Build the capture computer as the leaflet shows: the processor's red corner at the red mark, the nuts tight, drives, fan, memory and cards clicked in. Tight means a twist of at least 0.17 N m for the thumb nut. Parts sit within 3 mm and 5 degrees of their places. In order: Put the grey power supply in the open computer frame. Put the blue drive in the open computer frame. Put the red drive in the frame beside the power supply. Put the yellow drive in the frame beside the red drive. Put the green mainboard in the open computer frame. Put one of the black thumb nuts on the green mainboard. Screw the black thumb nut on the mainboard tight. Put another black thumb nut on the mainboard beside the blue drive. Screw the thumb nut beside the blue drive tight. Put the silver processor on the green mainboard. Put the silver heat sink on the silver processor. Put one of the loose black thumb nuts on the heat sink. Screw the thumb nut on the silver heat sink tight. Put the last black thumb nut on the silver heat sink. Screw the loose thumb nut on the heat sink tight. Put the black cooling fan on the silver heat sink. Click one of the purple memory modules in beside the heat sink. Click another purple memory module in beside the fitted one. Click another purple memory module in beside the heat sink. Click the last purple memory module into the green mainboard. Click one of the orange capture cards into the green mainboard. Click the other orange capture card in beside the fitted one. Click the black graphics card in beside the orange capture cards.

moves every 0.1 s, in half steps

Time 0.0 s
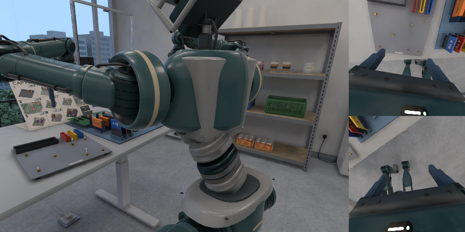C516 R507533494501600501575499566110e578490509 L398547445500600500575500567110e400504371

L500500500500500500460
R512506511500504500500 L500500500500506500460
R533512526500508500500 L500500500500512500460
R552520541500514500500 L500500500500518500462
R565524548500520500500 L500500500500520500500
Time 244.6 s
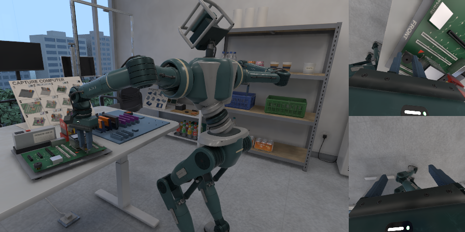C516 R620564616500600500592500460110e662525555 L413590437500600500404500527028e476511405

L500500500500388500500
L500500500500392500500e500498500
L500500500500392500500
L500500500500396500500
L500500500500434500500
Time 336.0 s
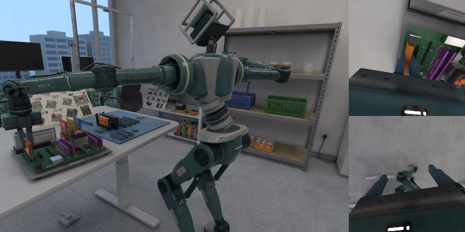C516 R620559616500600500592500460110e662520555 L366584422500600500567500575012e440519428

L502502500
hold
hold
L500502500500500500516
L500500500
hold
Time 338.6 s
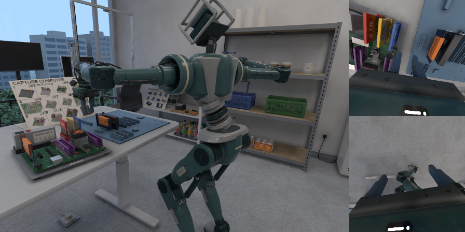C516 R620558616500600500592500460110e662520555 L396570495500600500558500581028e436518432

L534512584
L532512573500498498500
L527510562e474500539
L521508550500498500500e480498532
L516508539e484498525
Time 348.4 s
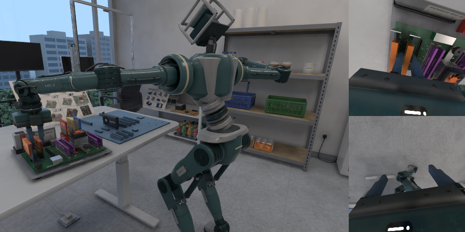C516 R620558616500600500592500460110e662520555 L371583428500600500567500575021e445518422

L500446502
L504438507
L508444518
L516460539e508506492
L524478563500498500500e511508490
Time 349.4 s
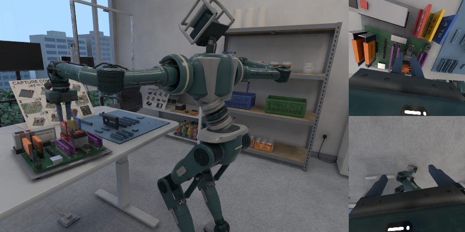C516 R620559615500600500592500460110e662520555 L383569458499600500564500577021e447519420

L549504623502496499500
L550504621502494499500
L552506621500494498500
L550508619500494498500
L548510618
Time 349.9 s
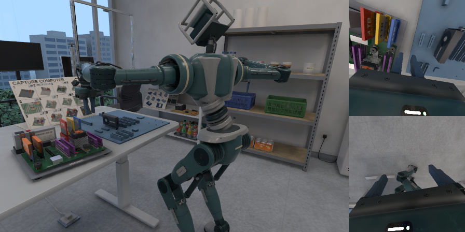C516 R620558616500600500592500460110e662520555 L397570492500600500560500580021e437518431

L543512607502496500500
L541512598502496500500e461496563
Re502492499 L536510584500496498500e468494558
L529508568e475498554
L522506556e482500543
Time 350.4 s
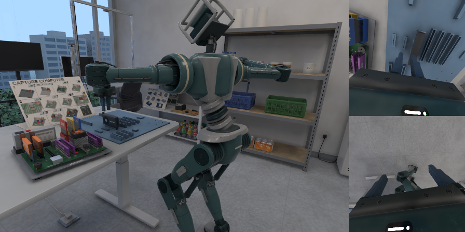C516 R620559616500600500592500460110e662519555 L409573520500600500557500582021e427518447

L517504543
L509502523
L503502507
hold
hold
L500500498500500500518
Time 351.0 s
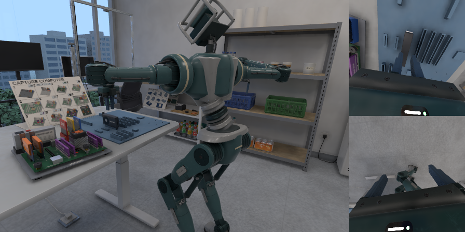C516 R620559616500600500592500460110e662519555 L411573526500600500557500582021e425517452

hold
L500500500
hold
hold
hold
L500520500500498502500
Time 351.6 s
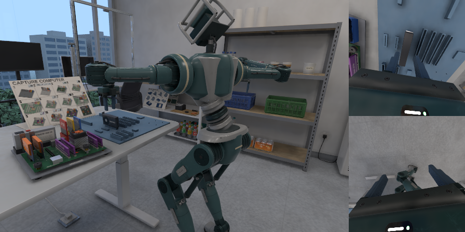C516 R620558616500600500592500460110e662519555 L411573526500600500557500582039e425518452

L500542500
L500554500
L500552500
L500542500
L500530500
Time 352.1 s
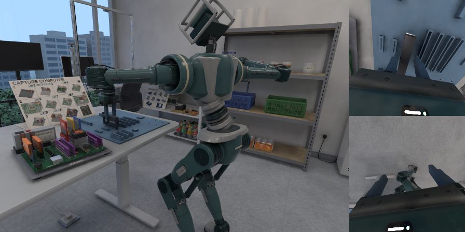C516 R620558616500600500592500460110e662519555 L411586526499600500556501583039e425521453

L500516500
hold
hold
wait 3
L500498500
hold
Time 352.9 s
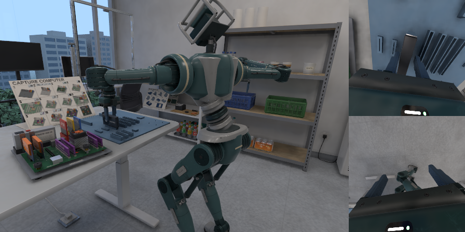C516 R620558616500600500592500460110e662519555 L411588526499600500556500583039e425521453

hold
hold
L500500500500500500461
hold
hold
hold
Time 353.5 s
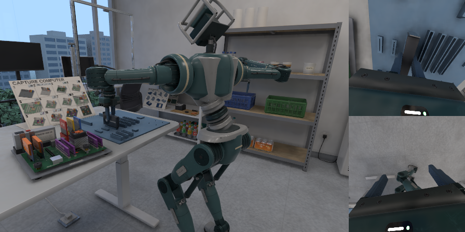C516 R620558616500600500592500460110e662519555 L411587526499600500556500583024e425521453

hold
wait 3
L500480498
L499458496
L496440491
L492436480
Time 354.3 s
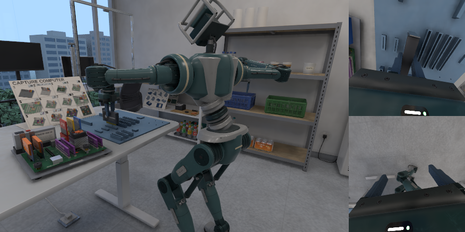C516 R620558616500600500592500460110e662519555 L411580525499600500556500583023e426519451

L483438457
L475444439500502500500
L471450423
L469452415500504500500
L468452410
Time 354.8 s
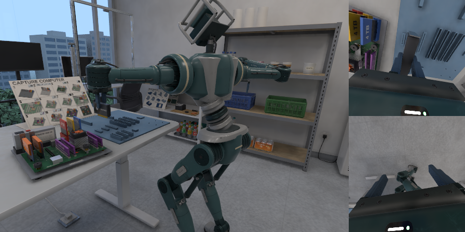C516 R620558616500600500592500460110e662519555 L404565507499600501558500582023e432517438

L468454410500504500500
L466458410498504500500
L464464407498504501500
L463476403500504502500
L465486405500506500500e531508466
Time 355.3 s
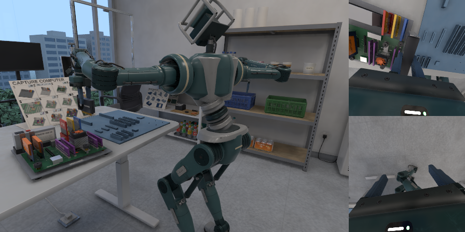C516 R620558616500600500592500460110e662519555 L395555482499600501561500579023e442517425

Re498504501 L463490403e524512475
L463490403498504500500
L464492401498504500500
L465492403500504502500
L463494405500504502500
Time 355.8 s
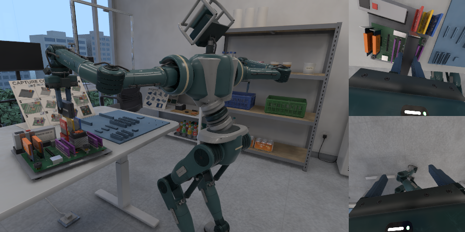C516 R620558616500600500592500460110e662520555 L385553455500600501564499577023e448519420

L464496409498504500500
L472506426
L480520446500502502500
L485542466
L491560479
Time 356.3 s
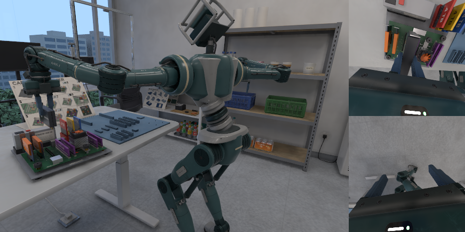C516 R620558615500600500592500460110e662520555 L378558437500600501566500575023e449518419

L495568488
L497566493
L499554498
L499542498
L500522498
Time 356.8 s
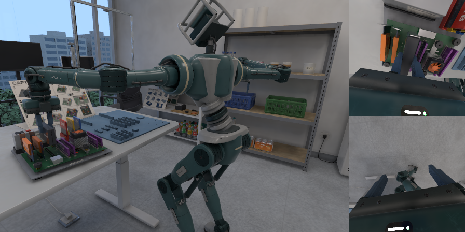C516 R620558616500600500592500460110e662520555 L377574434500600500566500575023e450519418

hold
hold
hold
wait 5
L500502502
L500506502
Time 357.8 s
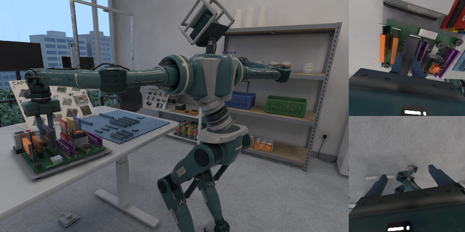C516 R620558616500600500592500460110e662520555 L377575434500600501566500575023e450519418

L500508500
L500508500
L500510500
L500510500500502500500
L500508500
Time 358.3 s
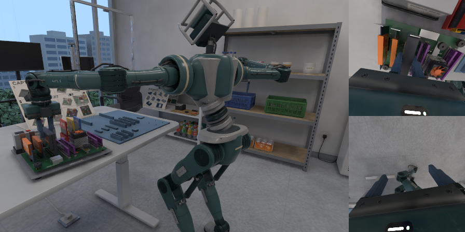C516 R620558616500600500592500460110e662520555 L377578434500600500566500575023e450519418

L500508500
L500508500
L500508500
L500508500
L500508500
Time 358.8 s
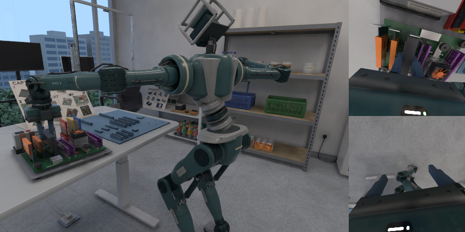C516 R620558616500600500592500460110e662520555 L377581434500600501567500575023e450519418

L500510500
L502510500
L500508500
L500508500
L500508500
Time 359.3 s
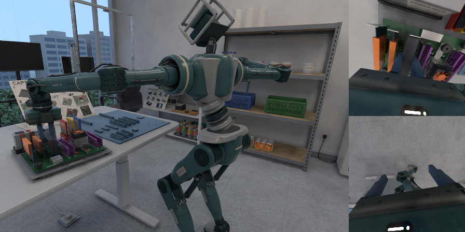C516 R620559616500600500592500460110e662520555 L377583435499600500567500575023e450519418

L500512500
L500516500
L500520500500500498500
L500520500
hold
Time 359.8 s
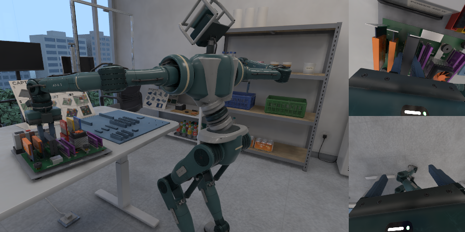C516 R620559616499600500592501460110e662520555 L377583435500600500567500575023e449518419

L500518500
L500514500
L500510500
L500504500
L500502500
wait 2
L500502502500500500510
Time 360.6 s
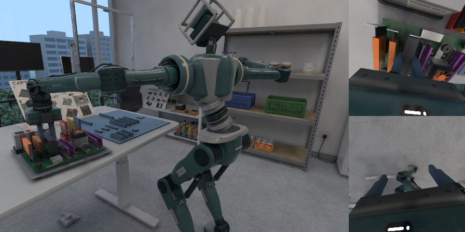C516 R620559616500600500592500460110e662520555 L377583435500600500567500575023e450518418

L500500502500500500509
hold
L500496500
L502472500
L506448499
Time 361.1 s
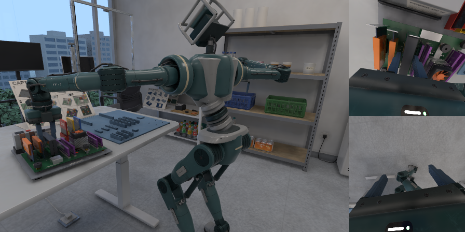C516 R620558616500600500592500460110e662520555 L377581435500600500567500575032e450518418

L518436502
L532434505
L551440510e537502474
L571444515e548506470
L577448514
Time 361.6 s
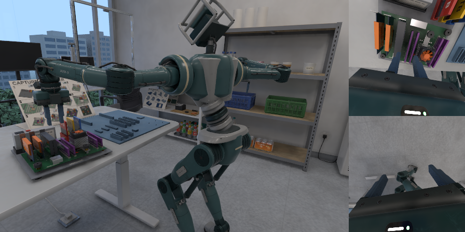C516 R620558616500600500592500460110e662520555 L388564437499600500567500575032e459518412

L577452514
L569460514e541486481
L559466512e536470486
L547474509e533462489
L535480508e529468492
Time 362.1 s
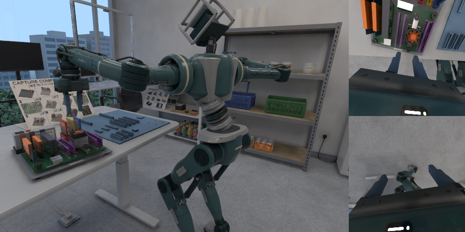C516 R620559616500600500592500460110e662520555 L406553440499600500567501575032e471513406

L519488507
hold
hold
hold
L500500500498500500540
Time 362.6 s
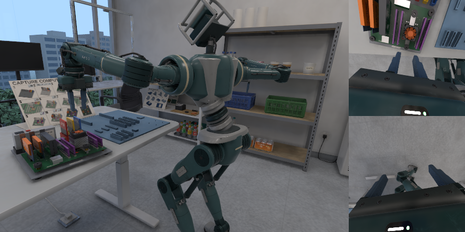C516 R620558616500600500592500460110e662520555 L408551441500600500567500575032e473511406

L500500500498500500540
L500500500500500500540
L500500500500500500536
hold
hold
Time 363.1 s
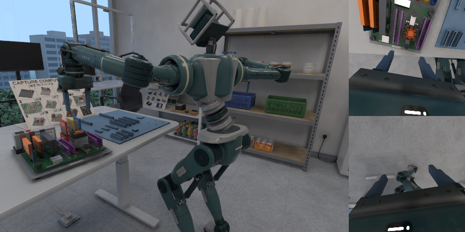C516 R620558616500600500592500460110e662520555 L408551441500600500567500575071e473511406

hold
hold
hold
hold
hold
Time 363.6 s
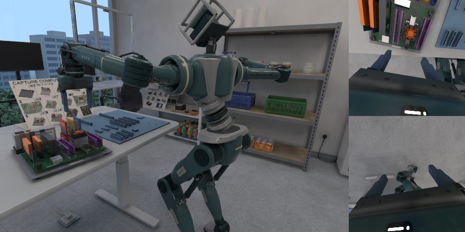C516 R620558616500600500592500460110e662520555 L408551441500600500567501575080e473511406

hold
hold
hold
hold
hold
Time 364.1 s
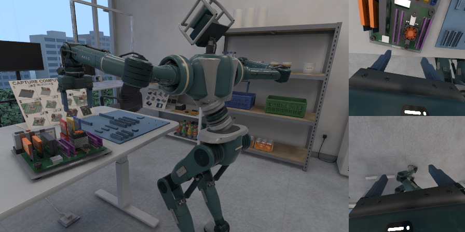C516 R620558616500600500592500460110e662520555 L408551441500600500567500575080e473511406

done
